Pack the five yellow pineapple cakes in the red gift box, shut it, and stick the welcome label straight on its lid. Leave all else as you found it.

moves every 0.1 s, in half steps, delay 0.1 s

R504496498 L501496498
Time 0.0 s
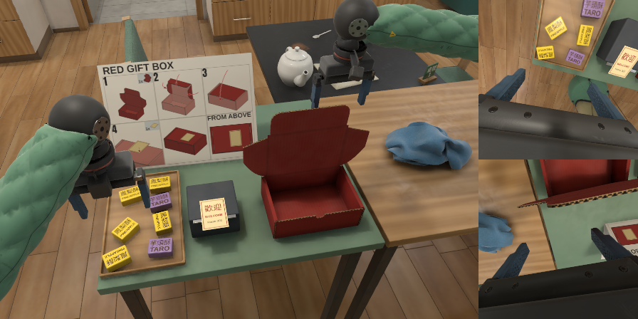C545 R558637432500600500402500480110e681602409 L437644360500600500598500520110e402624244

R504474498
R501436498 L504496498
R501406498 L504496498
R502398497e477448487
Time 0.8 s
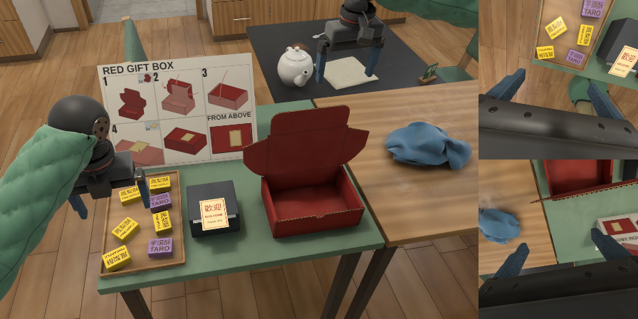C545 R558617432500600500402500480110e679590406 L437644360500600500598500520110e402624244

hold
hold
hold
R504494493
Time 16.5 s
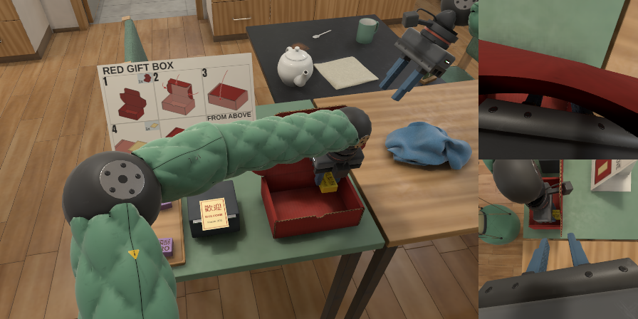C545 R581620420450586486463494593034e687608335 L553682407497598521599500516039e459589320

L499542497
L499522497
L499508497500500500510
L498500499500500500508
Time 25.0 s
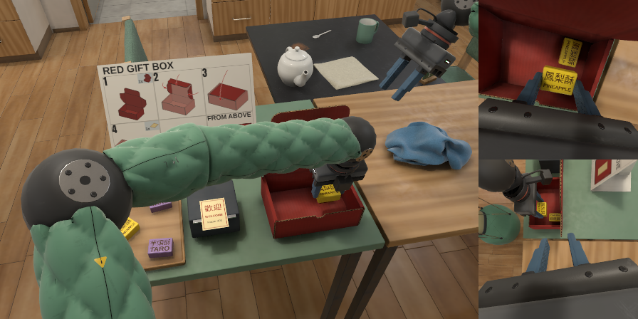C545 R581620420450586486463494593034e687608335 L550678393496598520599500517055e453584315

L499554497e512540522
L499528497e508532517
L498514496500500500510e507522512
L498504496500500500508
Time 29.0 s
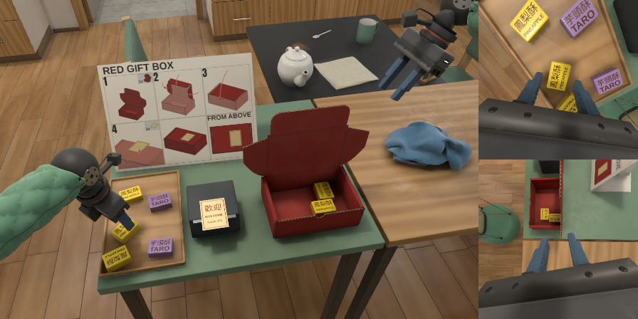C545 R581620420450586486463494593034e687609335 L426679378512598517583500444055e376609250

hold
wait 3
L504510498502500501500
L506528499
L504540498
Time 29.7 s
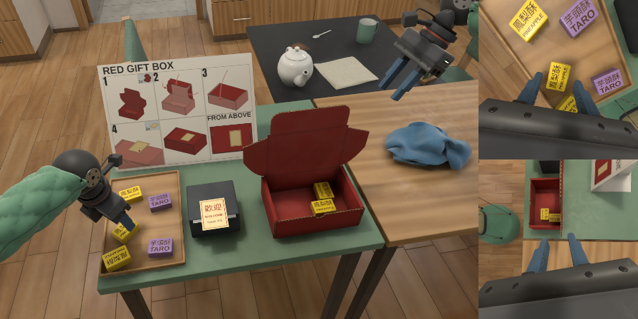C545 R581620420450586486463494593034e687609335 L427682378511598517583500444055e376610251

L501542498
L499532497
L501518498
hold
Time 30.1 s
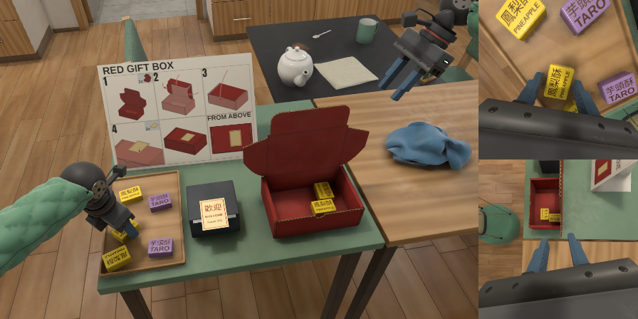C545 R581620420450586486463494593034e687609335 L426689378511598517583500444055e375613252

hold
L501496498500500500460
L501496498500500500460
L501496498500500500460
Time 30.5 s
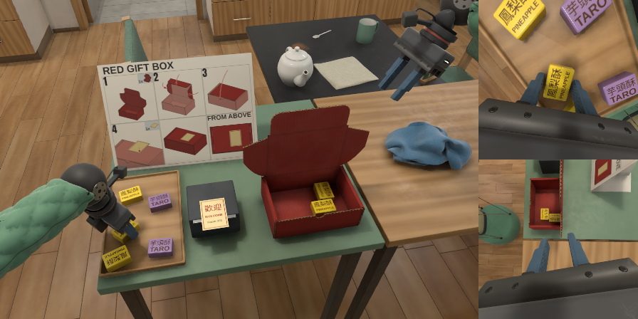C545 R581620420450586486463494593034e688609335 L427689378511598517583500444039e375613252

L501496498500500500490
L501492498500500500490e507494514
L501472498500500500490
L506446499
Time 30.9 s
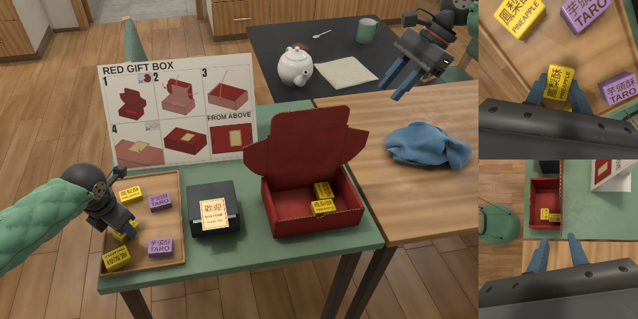C545 R581620420450586486463494593034e688609335 L427688378512598517583500444039e375611251

L529428500500492500500
L555424503500484500500e522464529
L582430506500480500500e531458544
L600436508500482500500e537458553
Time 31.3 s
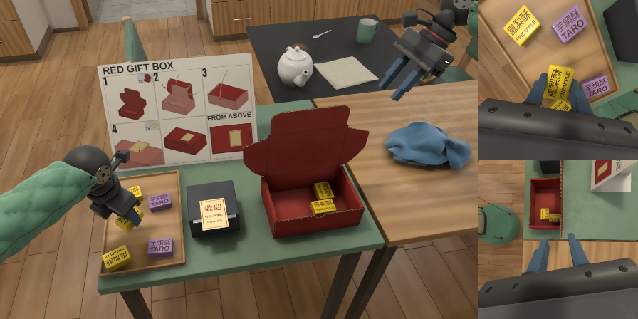C545 R581620420450586486463494593034e688609335 L436673379510598518588500452039e378604254

L604450509500482500500e541462558
L607456508500482500500e546462561
L612468509500480500500e550466566
L613480507500480500500e554470571
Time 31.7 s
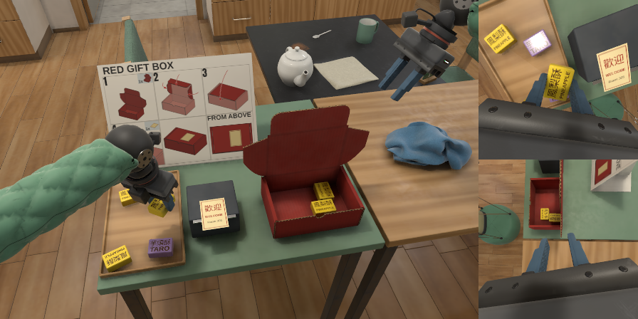C545 R581620420450586486463494593034e688609335 L455666381508598519592500462039e384598261

L617490508500480500500e559474575
L616494509500482500500e563474575
L613498510501482498500e568478576
L615498511501482498500e572478576
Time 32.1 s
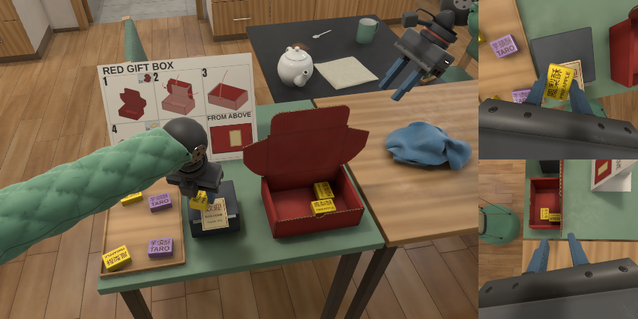C545 R581620420450586486463494593034e687609335 L481664384504598520597500477039e398589277

L614498515500480500500e579482581
L611500520500480500500e583486581
L607504527501482498500e587492579
L607506534501482498500e593496581
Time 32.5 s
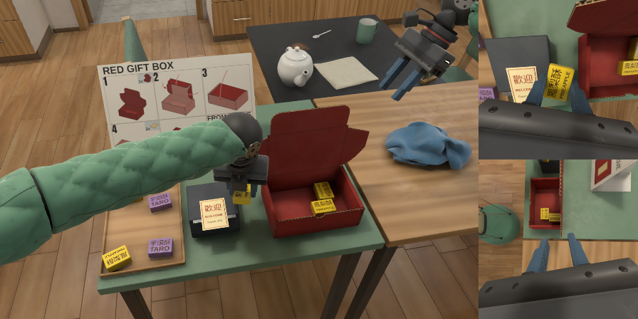C545 R581620420450586486463494593034e688609335 L502665387502598520599500489039e410585287

L603506539500480500500e599502579
L604506542502480501500e602504577
L606506543503482499500e606510575
L600504542503482499500e604512568
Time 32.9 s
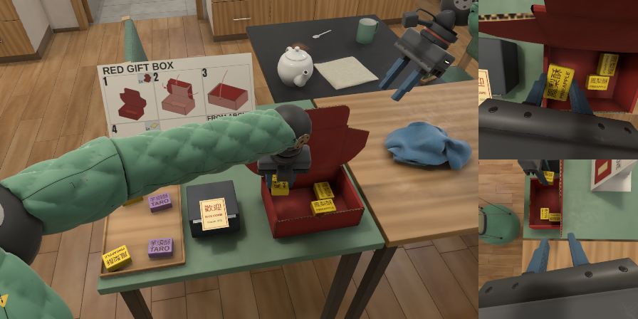C545 R581620420450586486463494593034e688609335 L524667396499598520600501503039e429582302

L582504535501480498500e592514556
L558502524501482498500
L530498513501488498500
hold
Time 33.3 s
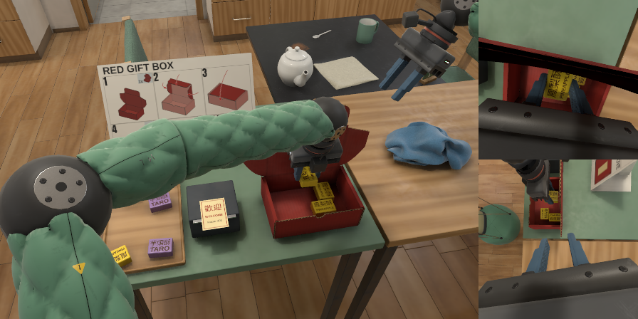C545 R581620420450586486463494593034e687608335 L539668403497598520599500516039e446582311

hold
hold
hold
hold
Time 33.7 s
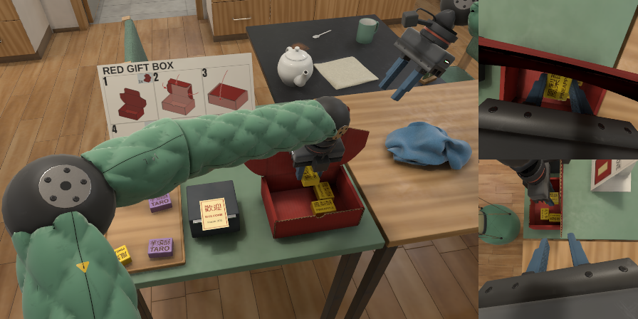C545 R581620420450586486463494593034e688608335 L540668403497598521599500516039e447582312

hold
L497498498
hold
hold
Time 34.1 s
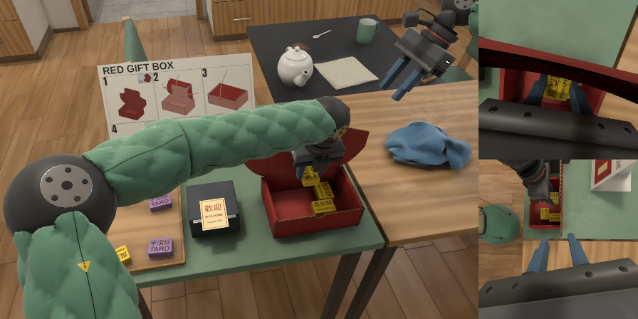C545 R581620420450586486463494593034e688608335 L540668403497598520599500516039e447582312

hold
hold
L498518499
L497544501
L495570504e515548529
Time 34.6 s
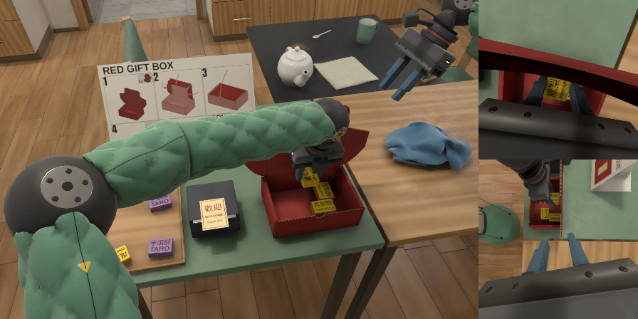C545 R581620420450586486463494593034e687608335 L539673403497598520599500516039e447585313

L496578507e517548528
L498568503502500501500
L499554497
L498530496
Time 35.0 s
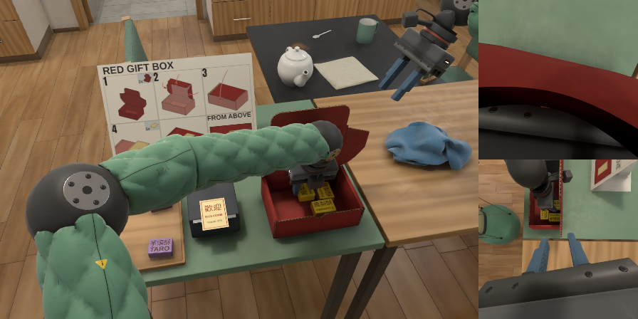C545 R581620420450586486463494593034e687609335 L539686405496598521599500516039e448590316

L498514496500500500510
L498502499500500500508
hold
hold
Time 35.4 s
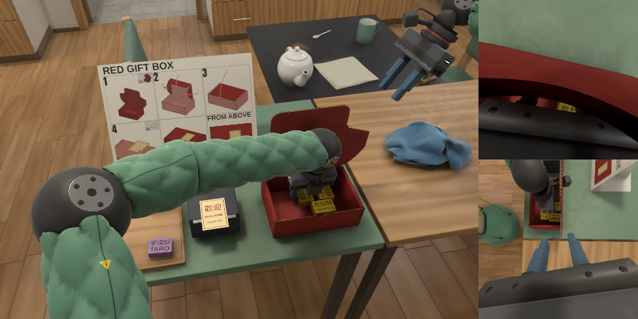C545 R581620420450586486463494593034e687608335 L539690405496598521599500516047e449592317

L498492496
L498472496
L499444494e504488498
L499414494e506474492
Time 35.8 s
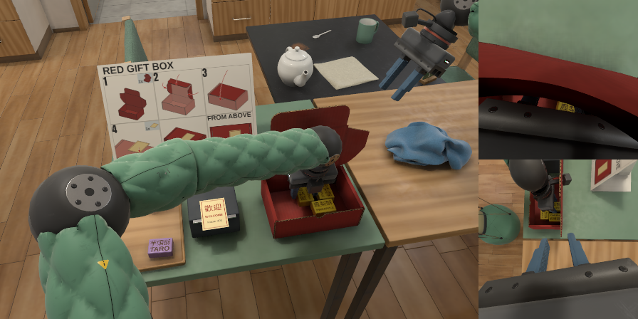C545 R581620420450586486463494593034e687608335 L539685404496598521599500516047e448590316

L494398491e500468486
L470414487500498500500e483478482
L443442484500496500500e462488477
L409470481500494500500e440500470
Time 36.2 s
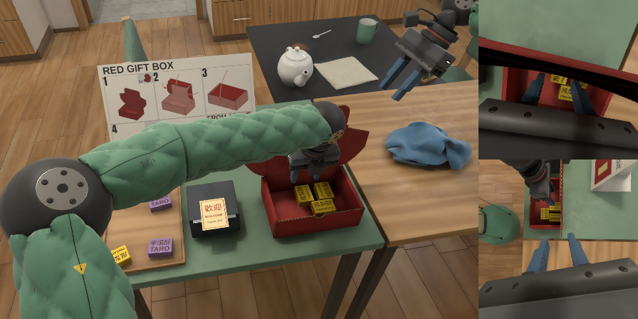C545 R581620420450586486463494593034e687608335 L534668402496598521598501518047e443582310

L394488478500494500524e431508467
L387498476500494500500e427512462
L387498476500494500500e430514461
L385496479500494500500e431516459
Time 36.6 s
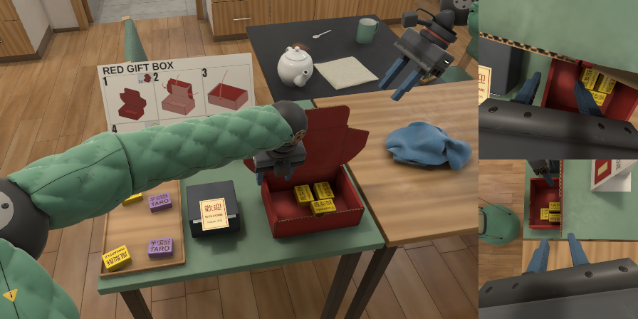C545 R581620420450586486463494593034e687609335 L512667398495598521598500522071e427581300

L387496483498494499500e436520463
L386498492498494499500e441522466
L386498499499494502500e449522469
L386498506e455526473
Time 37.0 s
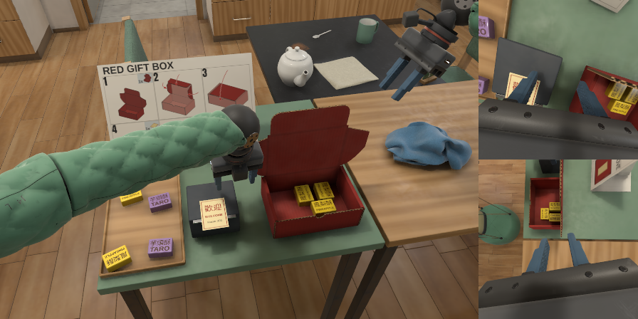C545 R581620420450586486463494593034e688608335 L489667397495598520597500526071e413583290

L385498511500494500500e457528474
L384498512500494500500e463530480
L383496514500494500500e465528480
L386502513500494500500e469532485
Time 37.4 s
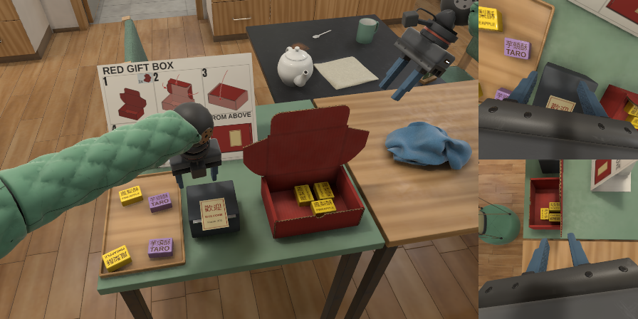C545 R581620420450586486463494593034e688609335 L466667399494598520596500529071e403587282

L385506515502494501500e473532487
L389518516502494501500e477534492
L393526513500494500500e481536497
L393534513500494500500e481542500
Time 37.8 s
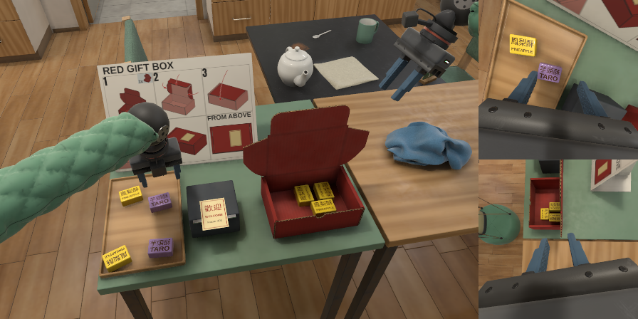C545 R581620420450586486463494593034e688609335 L446670402493598520594500533071e398591278

L394538512502494501500e483542503
L414534510502494501500
L436522506500494500500
L467508502
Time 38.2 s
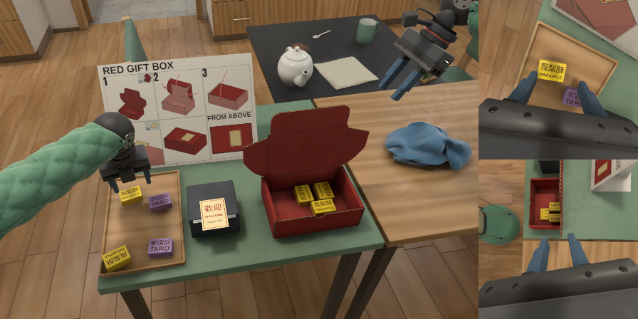C545 R581620420450586486463494593034e688608335 L425678405493598519593500537071e392598275

hold
hold
hold
hold
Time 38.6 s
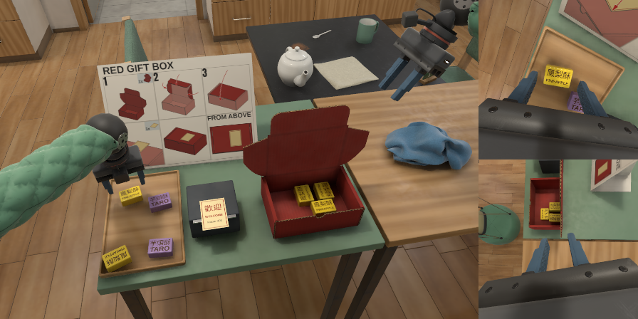C545 R581620420450586486463494593034e688608335 L423679405492598519593500538071e392599274

hold
L501514498500498500500
L501532498
L501544498499498502500e513522528
L501540498502498501500e512518525
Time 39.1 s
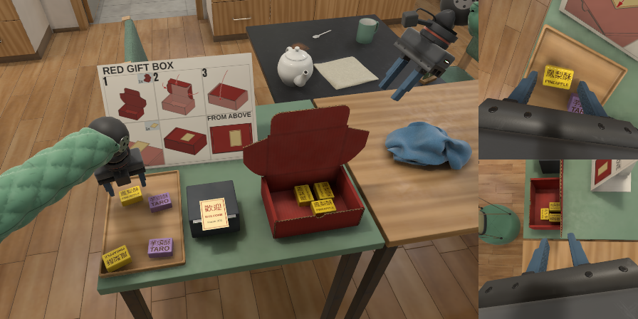C545 R581620420450586486463494593034e688609335 L424683405492598519592500538071e392601276

L502530497e508520520
L501518496
L499504497
hold
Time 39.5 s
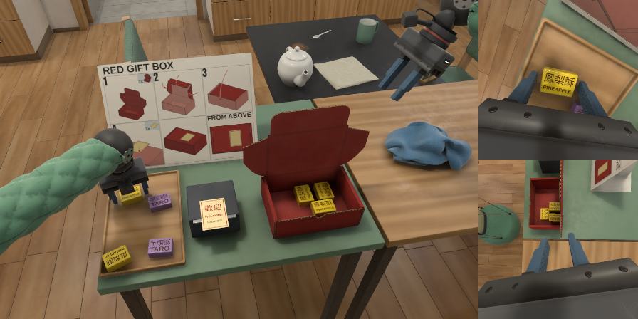C545 R581620420450586486463494593034e688609335 L424689405492598520592500539071e392602276

L501496498500500500460
L501498498500500500460
L501498498500500500460
L499496497500500500460
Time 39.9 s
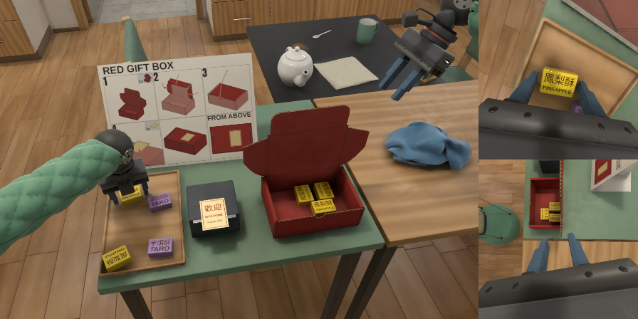C545 R581620420450586486463494593034e688609335 L424689405492598519592500539055e392602276

L499492497500500500490
L499472497500500500490
L504448498500500500490
L523430494500502500500e515478510
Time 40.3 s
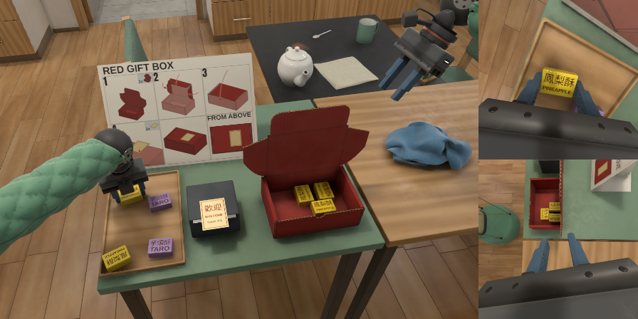C545 R581620420450586486463494593034e688609335 L424686405492598519592500539055e392601275

L547424488500506500500e520470513
L571426482e523468515
L588436479500506500500e527472520
L596444477500506500500e530472524
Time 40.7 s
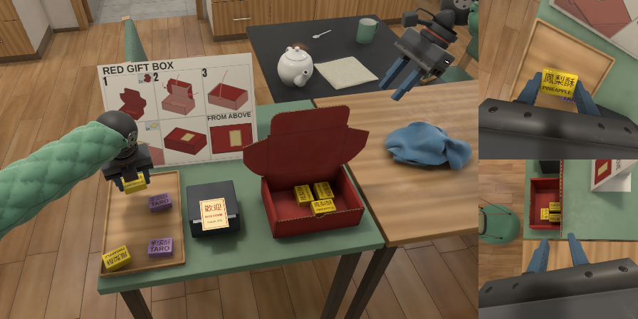C545 R581620420450586486463494593034e688609335 L432674404492598520593500537055e393595275

L594450478500506500500e530476524
L598458478500506500500e533478529
L602474476498506499500e536484533
L606484477498506499500e540484538
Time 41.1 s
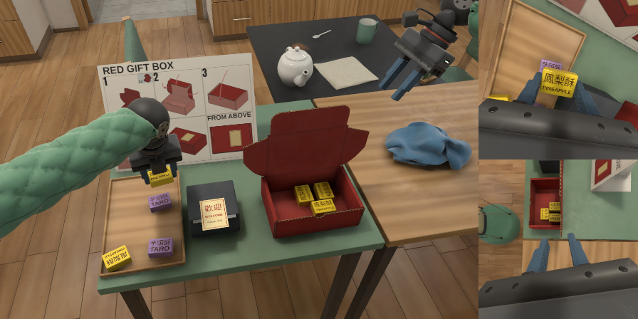C545 R581620420450586486463494593034e688609335 L454664399493598520595501532055e400586277

L606494477500506500500e542488542
L606502481500506500500e544494546
L610504482500508500500e548498551
L605506486500508500500e551498553
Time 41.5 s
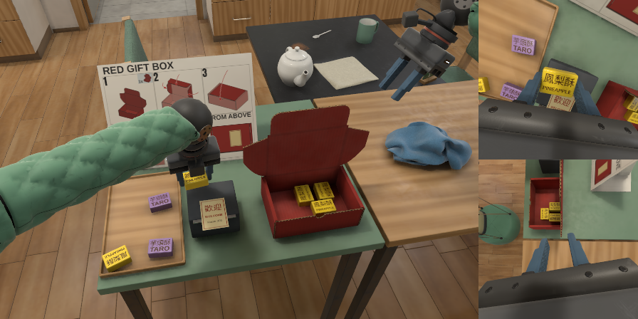C545 R581620420450586486463494593034e688609335 L473663395493598520596501529055e405583282

L607506487501506498500e556498554
L610508489501506498500e561500557
L610508489500506500500e564502556
L609508488500506500500e565504557
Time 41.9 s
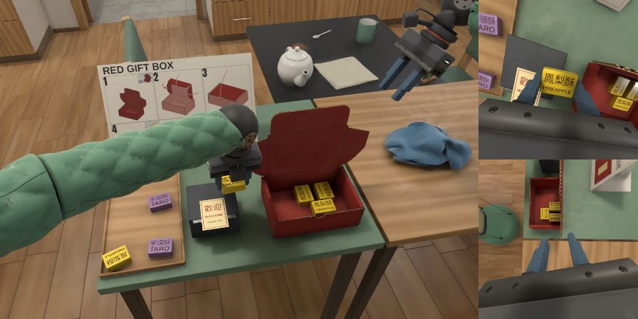C545 R581620420450586486463494593034e688609335 L499665393494598521597501524055e419580293

L608508489499506497500e567504554
L608506489501506498500
L605506490500506500500
L586504490500506500500e560510544
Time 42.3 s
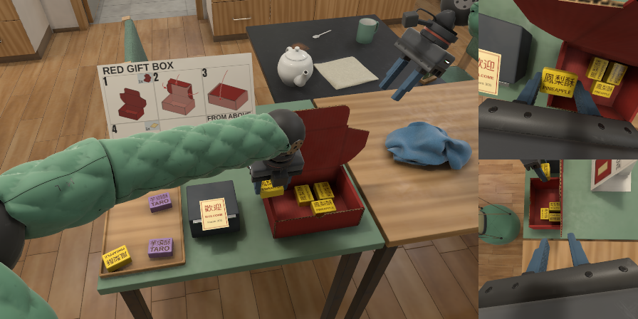C545 R581620420450586486463494593034e688609335 L518667391495598520598501520055e428579299

L560504492501506498500e545512534
L530500494501504498500e526512522
L509498497
L499496497
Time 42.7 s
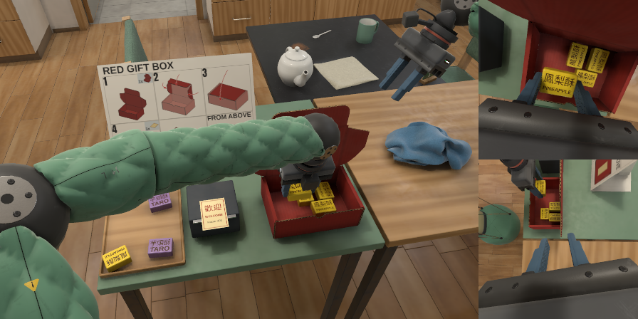C545 R581620420450586486463494593034e687608335 L532668390496598521599501517055e437578305

hold
L499502497
L499520497
L498544496
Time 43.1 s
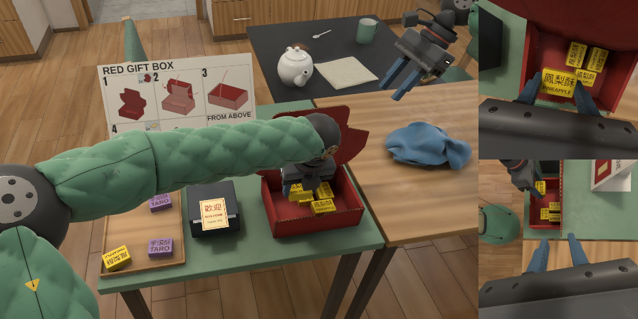C545 R581620420450586486463494593034e688608335 L532669390496598521599500516055e437579305

L497566498e508542527
L498578499e512546529
L499572497e508546527
L498554496e509538523
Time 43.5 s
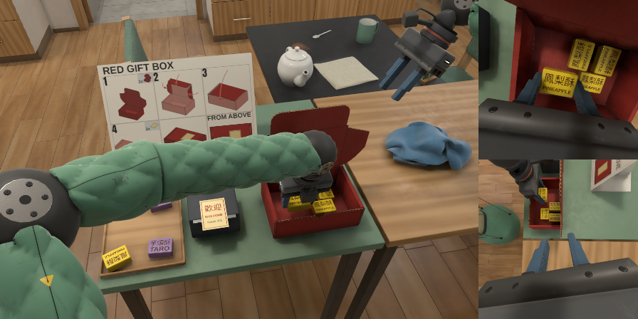C545 R581620420450586486463494593034e687608335 L532681390496598521599501516055e438584308

L498530496e508528517
L499514497500500500510e507522514
L498502499500500500508e507518512
Le506514509
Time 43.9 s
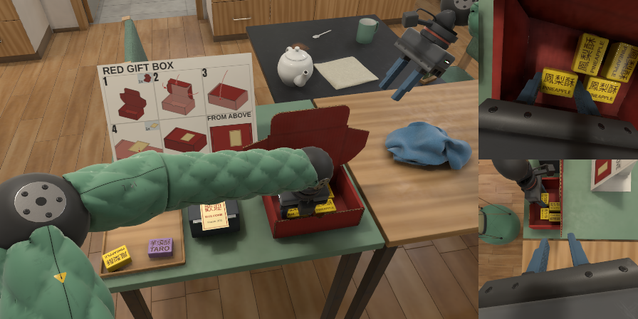C545 R581620420450586486463494593034e688608335 L532690390496598521599501516055e438588310

hold
L499492497
L499472497
L499446494
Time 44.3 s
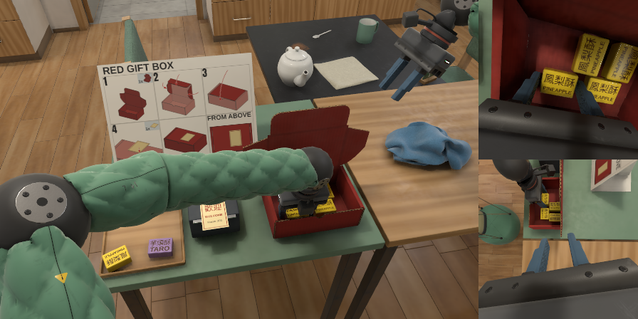C545 R581620420450586486463494593034e687609335 L532689390496598521599501516063e438587310

L499418494e499478490
L496402492500502500500e497468483
L477414487500512500500e478478476
L450438481498522499500e452498468
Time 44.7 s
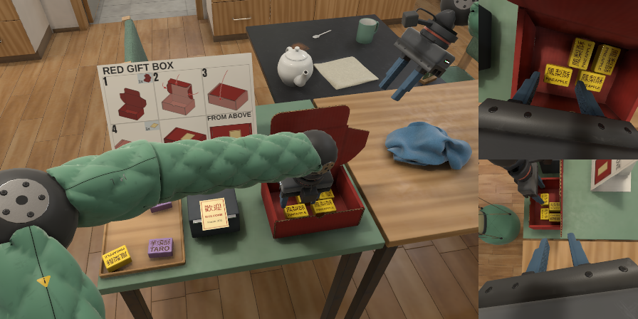C545 R581620420450586486463494593034e687608335 L532673389496598521599501515063e435580304

L423470475498528499500e427516462
L403488472500530500492e414526455
L394498468500530500500e412530449
L394498468500530500500e415536447
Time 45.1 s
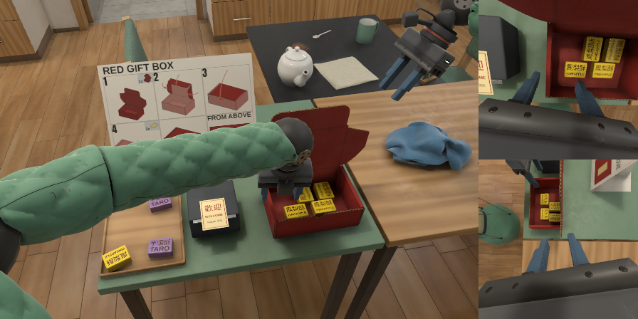C545 R581620420450586486463494593034e687608335 L515667384501598521600500495056e417582293

L397498468500530500500e418538443
L397496468500530500500e422540444
L394498468500530500500e424542441
L394498468500530500500e431540440
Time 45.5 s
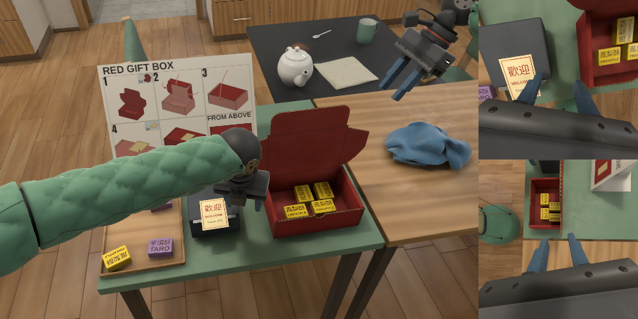C545 R581620420450586486463494593034e688608335 L494667378506598521596500474055e400588278

L394500468500530500500e435542438
L394496468499530502500e441540437
L397498468499530502500e447540439
L394498468500530500500e450540438
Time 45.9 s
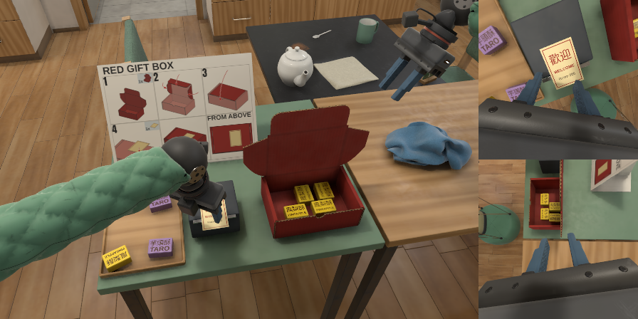C545 R581620420450586486463494593034e688609335 L473668372509598519589500453055e386596263

L394502468500530500500e453542438
L398506469500530500500e460542445
L397516468500530500500e463544444
L398522469499530502500e468542450
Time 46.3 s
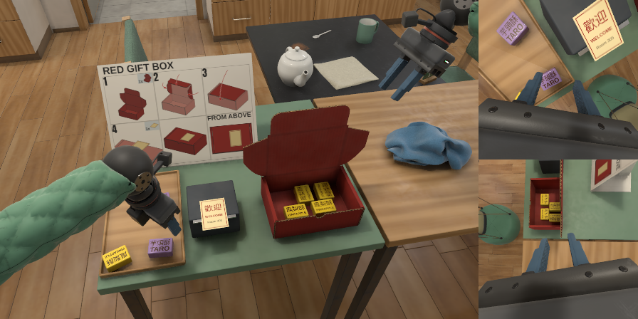C545 R581620420450586486463494593034e688609335 L451669366514598516576500435055e376604248

L401530468499530502500e471542452
L406530472500530500500e475542457
L421526474500530500500e484530470
L446518481500526500500
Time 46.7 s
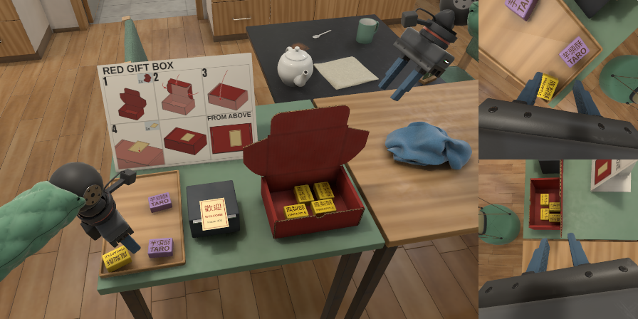C545 R581620420450586486463494593034e687609335 L433674361517598513563500422055e371610238

L472508489499518502500
hold
hold
hold
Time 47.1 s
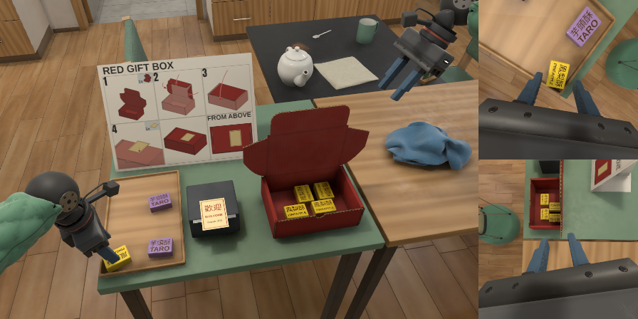C545 R581620420450586486463494593034e687609335 L425678358518598511552500415055e369613234

hold
hold
L503496499
L504494498
hold
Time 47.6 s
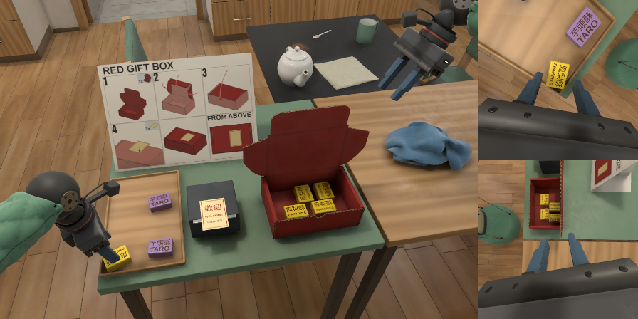C545 R581620420450586486463494593034e687609335 L425677358518598511552500415055e369613235

hold
hold
L503514499
L503530502
L504544501
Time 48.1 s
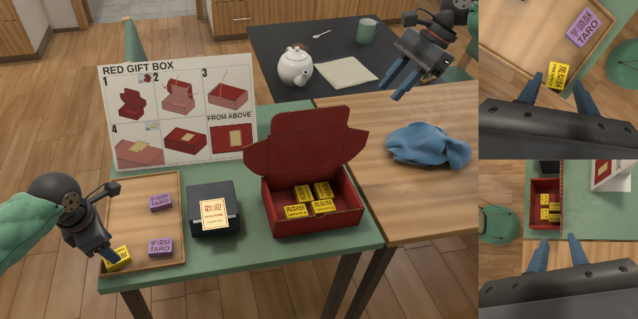C545 R581620420450586486463494593034e687609335 L426679358518598511552500415055e369613235

L503542499
L501532498
L501516498
L501504498503500499500
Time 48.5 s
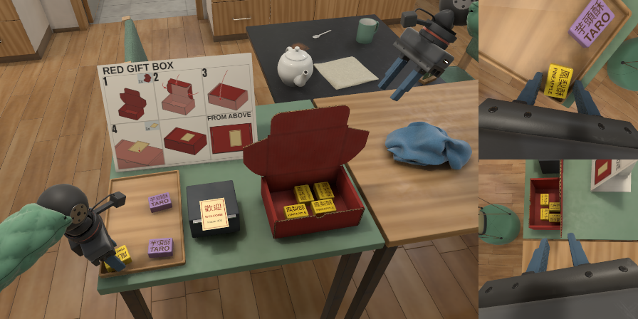C545 R581620420450586486463494593034e687609335 L426687359518598510552500415055e369616236

hold
hold
L503496499500500500460
L503496499499500502460
